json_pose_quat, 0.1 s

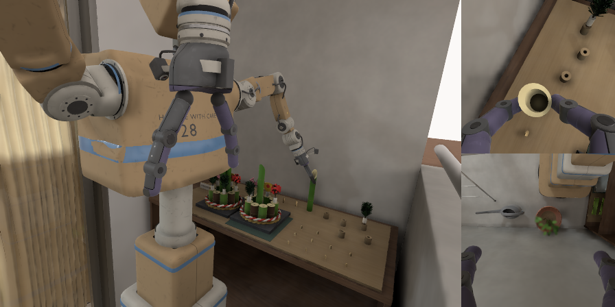R 324 -248 465, 0 0 -100, 0 100 0, 126, tips 0 -74 146, 0 74 147. L 193 715 174, 47 25 -85, 47 -88 0, 22, tips 0 20 146, 0 -18 146. Base. Camera 533 -480 560, -56 80 -23, 81 59 5
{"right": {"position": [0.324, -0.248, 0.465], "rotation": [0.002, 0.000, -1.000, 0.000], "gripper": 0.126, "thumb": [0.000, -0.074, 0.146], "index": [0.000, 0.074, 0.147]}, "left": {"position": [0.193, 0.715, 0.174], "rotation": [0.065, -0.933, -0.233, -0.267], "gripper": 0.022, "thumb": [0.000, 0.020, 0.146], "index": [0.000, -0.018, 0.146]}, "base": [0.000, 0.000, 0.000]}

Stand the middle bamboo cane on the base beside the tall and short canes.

{"right": {"rotation": [0.001, 0.000, -1.000, 0.000]}, "left": {"position": [0.193, 0.715, 0.186], "gripper": 0.006, "thumb": [0.000, 0.000, 0.137], "index": [0.000, 0.011, 0.132]}}
